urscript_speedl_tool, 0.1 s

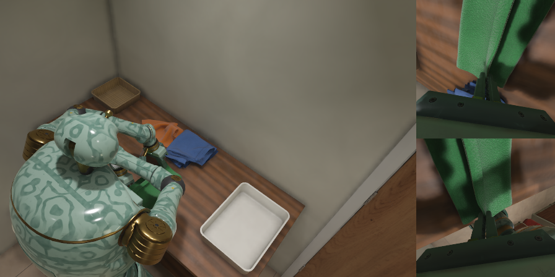R -231 1198 690, 21 91 -36, 73 -39 -56, 4. L -89 1198 865, 39 91 -13, -73 39 56, 4. Base. Camera 1249, 8 75 66, 99 -10 0

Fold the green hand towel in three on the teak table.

speedl(in_tool([0.003, -0.004, 0.005, -0.01, 0.00, 0.05]), a=5) # right
rq_move(255) # right
speedl(in_tool([0.000, 0.000, 0.000, 0.00, 0.00, 0.00]), a=5) # left
rq_move(255) # left
set_base([0.000, 0.000, 0.00])
